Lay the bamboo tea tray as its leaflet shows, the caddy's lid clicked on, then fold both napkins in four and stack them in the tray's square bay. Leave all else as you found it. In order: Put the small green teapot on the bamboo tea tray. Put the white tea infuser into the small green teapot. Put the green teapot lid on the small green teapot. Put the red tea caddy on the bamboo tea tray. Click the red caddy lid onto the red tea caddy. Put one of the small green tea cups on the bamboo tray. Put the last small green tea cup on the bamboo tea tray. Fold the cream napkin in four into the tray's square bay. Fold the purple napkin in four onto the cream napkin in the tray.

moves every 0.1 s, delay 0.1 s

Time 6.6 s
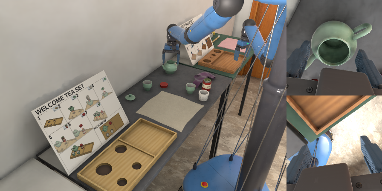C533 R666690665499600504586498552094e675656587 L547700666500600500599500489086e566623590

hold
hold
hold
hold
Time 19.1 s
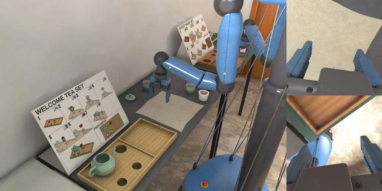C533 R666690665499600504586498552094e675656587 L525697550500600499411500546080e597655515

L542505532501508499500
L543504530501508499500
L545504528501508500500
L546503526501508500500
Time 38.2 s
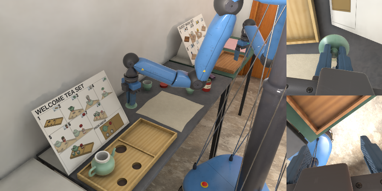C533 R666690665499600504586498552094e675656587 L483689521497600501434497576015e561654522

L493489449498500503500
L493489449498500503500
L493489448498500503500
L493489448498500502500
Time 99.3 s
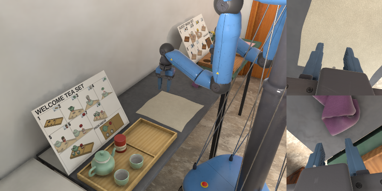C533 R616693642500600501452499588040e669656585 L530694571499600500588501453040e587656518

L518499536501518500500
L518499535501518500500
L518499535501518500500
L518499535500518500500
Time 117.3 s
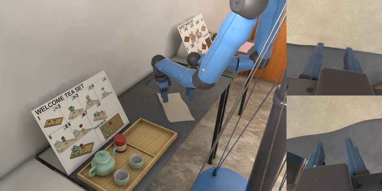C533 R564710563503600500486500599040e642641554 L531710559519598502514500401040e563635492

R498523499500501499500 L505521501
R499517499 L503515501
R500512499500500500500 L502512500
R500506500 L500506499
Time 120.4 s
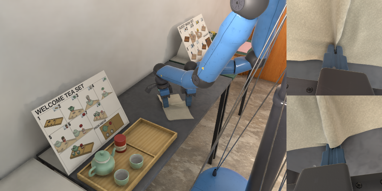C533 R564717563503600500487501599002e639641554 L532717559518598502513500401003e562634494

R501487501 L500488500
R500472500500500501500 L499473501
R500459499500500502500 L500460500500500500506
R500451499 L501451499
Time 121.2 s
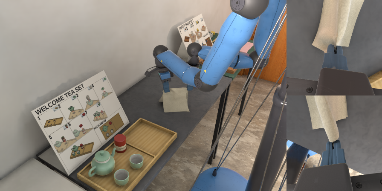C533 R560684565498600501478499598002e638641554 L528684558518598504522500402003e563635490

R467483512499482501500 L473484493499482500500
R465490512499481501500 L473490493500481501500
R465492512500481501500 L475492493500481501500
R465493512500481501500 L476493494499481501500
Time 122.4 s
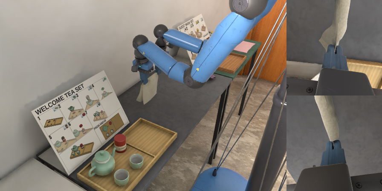C533 R518674578497600496418500557002e597629563 L500674552509599513582500443003e552632491

R499499500500499500500
hold
L500500500
hold
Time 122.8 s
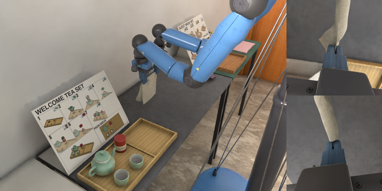C533 R518674578497600495417500556002e596629564 L500674552509599513583500444003e552632491

hold
hold
hold
hold
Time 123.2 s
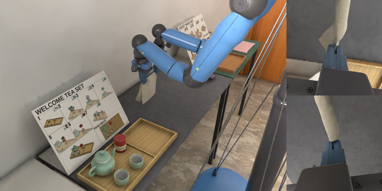C533 R518674578497600495417500556002e596629564 L500674552509599513583500444003e552632491

hold
hold
hold
B500503500
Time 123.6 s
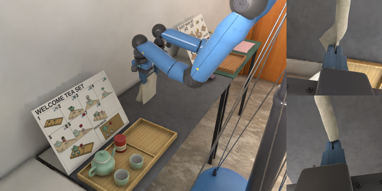C533 R518674578497600495417500556002e596629564 L500674552509599513583500444003e552632491

B499509500
B498518500
B497527499
B496536499
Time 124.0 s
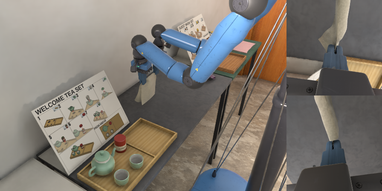C533 R515674572497600495417500556002e593629557 L497674546508599512583500444003e549632484

B495543499
B495548499
B495550498
B494552498
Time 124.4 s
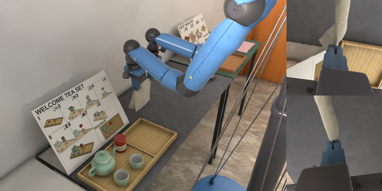C533 R505674553497600496417500556002e583629539 L487674527509599513583500444003e539632466

B494552498
B495550499
B495546499
B496540499
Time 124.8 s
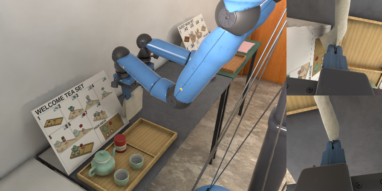C533 R496674536497600496417500556002e573629519 L478674510509599513583500443003e529632447

B496533499
B497525499
B498517499
hold
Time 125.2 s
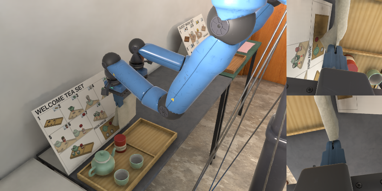C533 R489674524497600496418500557002e568629509 L471674498509599513582500443003e523632436

hold
hold
R501500502
hold
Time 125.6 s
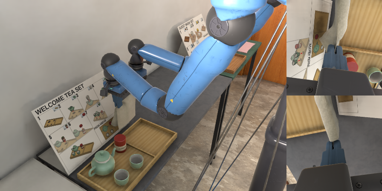C533 R490674524497600495418500557002e568629509 L472674498509599513582500443003e523632436

hold
hold
hold
hold
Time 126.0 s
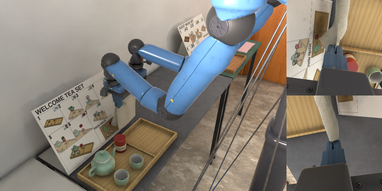C533 R489674524497600496418500557002e568629509 L471674498509599513582500443003e523632436

hold
R500504499501500502500 L501504499501500502500
R500509496503500504500 L500509496503500504500
R502515493505499507500 L502515492505499507500
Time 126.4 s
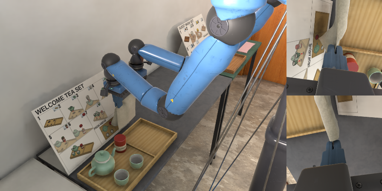C533 R489675524495600497418498557002e570630508 L472675498507599514582502443003e525634435

R505519489506499509500 L506519489506499509500
R514516486506500508500 L515515485505499508500
R523509483504500506500 L523508483504500506500
R527507483503500505500 L526507483504500505500
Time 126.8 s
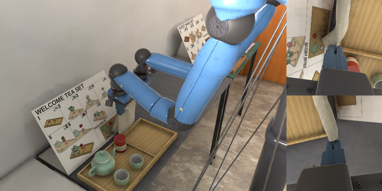C533 R495682518483598506418483555002e583636503 L477682491495597523582517445003e537639423

R526510483503500505500 L526510483503500505500
R523516485503500504500 L524516485503500504500
R521520487503500504500 L521520487503500504500
R520522487502500504500 L519522487503500504500
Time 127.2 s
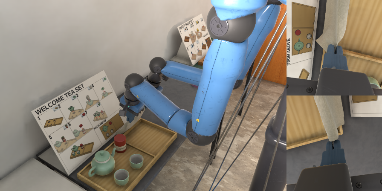C533 R504688511477597510420476555002e598640499 L487688485489596527580524446003e550641411

R520523487502499505500 L519523487503500504500
R519523488503499505500 L520523487503500505500
R520523487503500504500 L520523487503500505500
R520523487503500504500 L519523487503500504500
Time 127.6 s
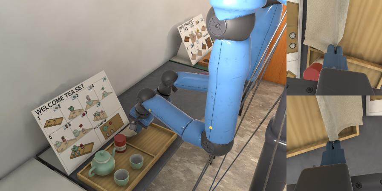C533 R513698506471595514421468553002e611641498 L495698479483593531578532447003e560640400

R519523487503500505500 L519523487503500504500
R519523488502500505500 L519523488503500504500
R518522489502500504500 L518522489502500504500
R514517491502500503500 L514517491502500504500
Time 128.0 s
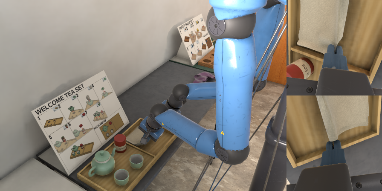C533 R522709499464591518424460551002e621641500 L505710473476591535576540449003e566638390

R509511494501500502500 L510510493
R505505497 L505505496
hold
hold
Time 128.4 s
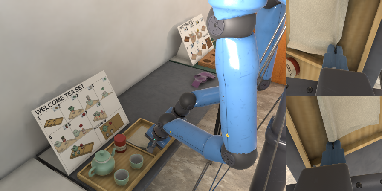C533 R525712498462591519425458551002e624640500 L507712471474590536575542449003e567637387

hold
hold
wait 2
R500500501
L500500500
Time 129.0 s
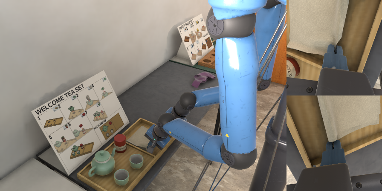C533 R525712498462591519425458551002e624640500 L507712471475590536575542449003e567637388

hold
hold
R501500500501500500522 L500500500500500500521
hold
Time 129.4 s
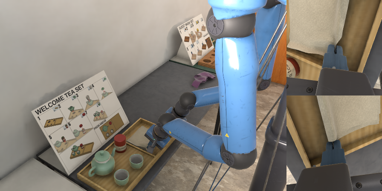C533 R525712498462591519425458551002e624640500 L507712471475590536575542449003e567637388

R500499500500500500500
R500499500
hold
hold
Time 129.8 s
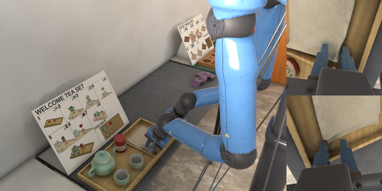C533 R525712498462591519425458551024e624640500 L507712471475590536575542449024e567637388

hold
R500500500
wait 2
R501494499 L501498500
R503487498499500499500 L501496499
R506478496498500497500 L502494499
R508472497498500496500 L503492499499500499500
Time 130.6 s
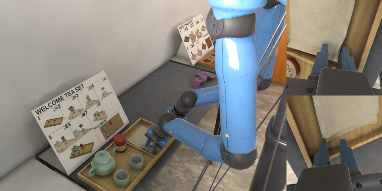C533 R526707497464592518424460551024e625640501 L508711471475590536575542449024e567637387

R511473504497501495500 L503488498
R513478513495504494500 L503486498499500498500
R511486515494509495500 L504486498
R508494514494514497510 L504485498499499498500
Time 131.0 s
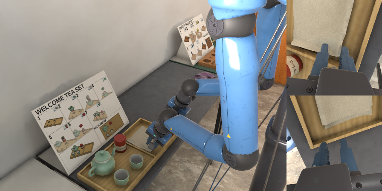C533 R531697500471595514424468557024e627640500 L509706470477591535576540449024e568636386

R508498514494517499500 L504485499498499498500
R508499513494518499500 L503485501498500498500
R508499513495517498500 L504487508497500497500
R509499513495517498500 L505490515496500497500
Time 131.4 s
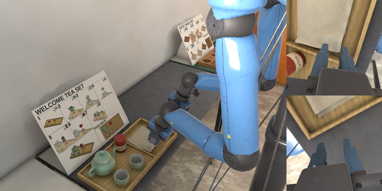C533 R535696506477597511443477579034e628640498 L511699471480593532578535448024e567637386

R509500514495518498500 L506494520495500497500
R508500514495518498500 L507498522494501496512
R508499513495517499500 L508499523494501496500
R509499513495517498500 L508499523494501496500
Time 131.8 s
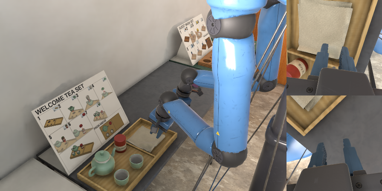C533 R538696512482598509463485592034e628640496 L514697479484595525579528445024e558640395

R509499513496517498500 L508499523494501496500
R508499513496517498500 L508499523495501496500
R508499513496518497500 L508500523495501496500
R509499513496518497500 L508500523494501496500
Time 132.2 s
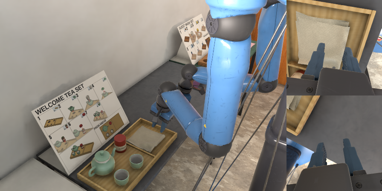C533 R543696518488599506492493599034e627640494 L518697491490598516579517442036e552641407

R509500513497517497500 L508499523494501496500
R508500513497517497500 L509499523495501496500
R508499513497518497500 L509500523495501496500
R509499513498518497500 L508500523495501497500
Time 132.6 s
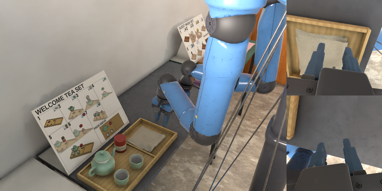C533 R547696524493600503519498598034e625640493 L522697501496600507579507439036e548640421

R509499512498517497500 L508499522495501497500
R509499512498517497500 L508499522495501497500
R509499513498518497500 L506500521497501498500
R509499513499518497500 L506500519500501499500
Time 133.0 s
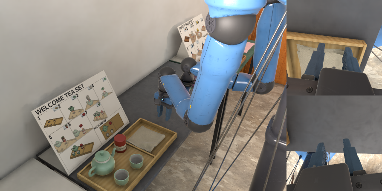C533 R551695530498600501545500589034e623640493 L525697511500600500578500438036e545638433

R508499513499518498500 L505500515
R508499513500518499500 L504499513500501500500
R508499513500518500500 L504499512
R508499514500518500500 L504500512500501500500
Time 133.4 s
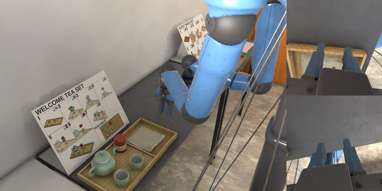C533 R554695535500600500565500576034e621640492 L527697517500600500578500437036e545636439

R508500513500516500500 L503500511
R507500511501513500500 L502500510
R507499511501508500500 L502500507
R507499511500503500500 L501499504
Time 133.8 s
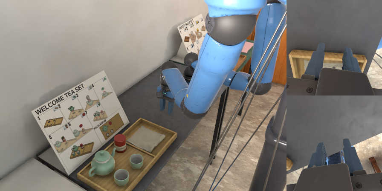C533 R558695541500600500581500559034e621641492 L528697521500600500577500436036e544634443

R504499507
L500500500
R500500500
hold
B500499500
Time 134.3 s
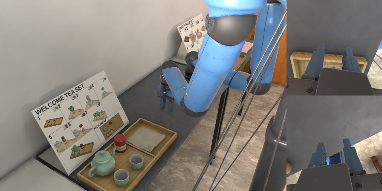C533 R559695543500600500581500558034e620641492 L528697522500600500577500437036e544634443

B500496500
B501490500
B501483500
L501500502500500500500 B502476500
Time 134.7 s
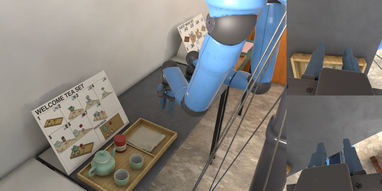C533 R561695547500600500581500559034e622641495 L531697526500600501577500437036e546634447

B502470500
B503464500
B503459500
B503455501
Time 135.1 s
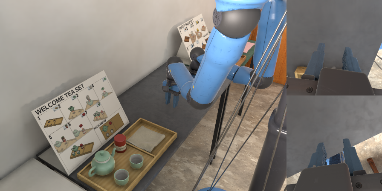C533 R570695562500600500581500559034e630641509 L540697541500600501577500437036e554634460

B503451501
B504447500
L501500501 B504445500
B504443501
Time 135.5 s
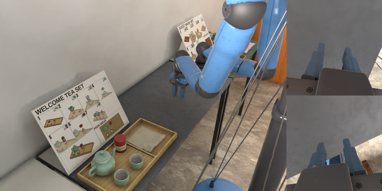C533 R582695582500600500581500559034e642641529 L552697561500600501577500437036e566634480

B504442501
B504443500
B504444500
B504446501
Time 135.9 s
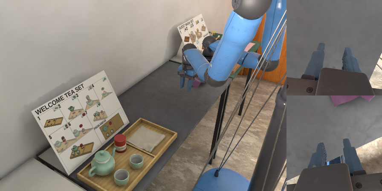C533 R595695605500600500581500559034e655641551 L564697583500600500577500437036e579634502

B504449501
B504452500
B503456500
B503461500
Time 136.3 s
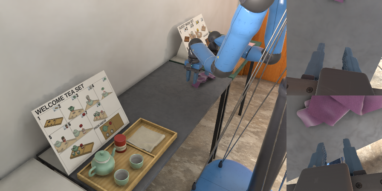C533 R604695621500600500581500559034e665641570 L574697600500600500578500437036e590634521

B503467500
B502473500
B501479501
B501486501
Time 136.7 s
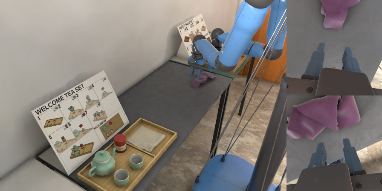C533 R610695632500600500581500559034e671641580 L580697611500600500578500437036e596634532

B501493500
hold
hold
hold
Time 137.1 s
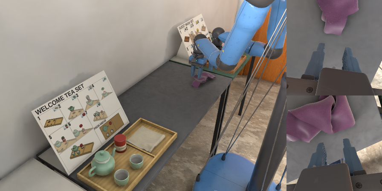C533 R611695633500600500581500559034e672641582 L580697612500600500578500437036e597634533

hold
hold
R501501501
R500505502 L501504501
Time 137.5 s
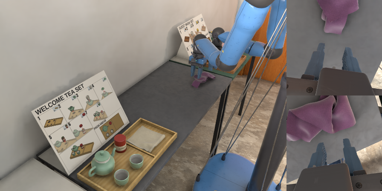C533 R611695633500600500581500559034e672641582 L581698612500600500578500437036e597634533

R498510503 L501510501501501501500
R497517505 L502518501501503502500
R498522506 L503524502502503503500
R499523505 L502525503502503502500
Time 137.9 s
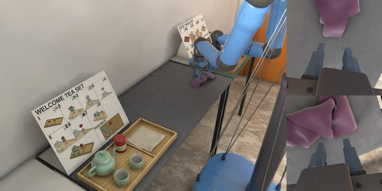C533 R610704635500600500581500559034e671641583 L581706613497600503575504434036e597634534

R500521503 L502523502501502502500
R500520501 L501520501501501501500
R500519500 L501517500
R500516500 L500513500
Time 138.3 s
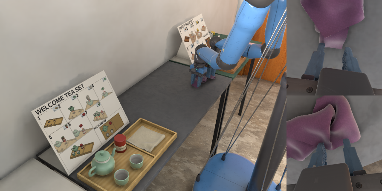C533 R610713636500600500581500559034e670641584 L582715613496600503574505433036e597634535

R500512500 L500510500
R500506500 L500506500
hold
hold
